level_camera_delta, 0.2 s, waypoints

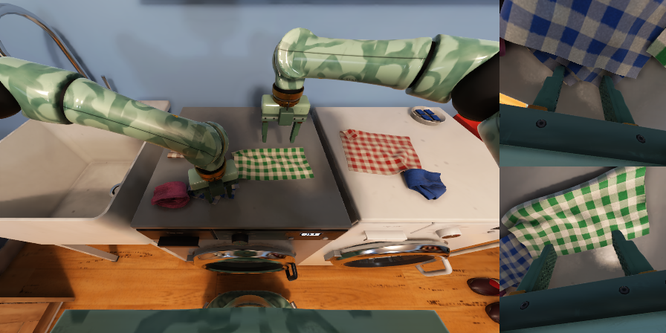R 84 331 370, -1 100 0, 100 1 -1, 71. L -88 433 234, 0 100 -1, 95 0 32, 45. Base. Head 0 52. Camera 1297, 0 78 62, 100 0 0

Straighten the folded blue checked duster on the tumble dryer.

R500500501 L501504499500500499510 B500500500 E501500
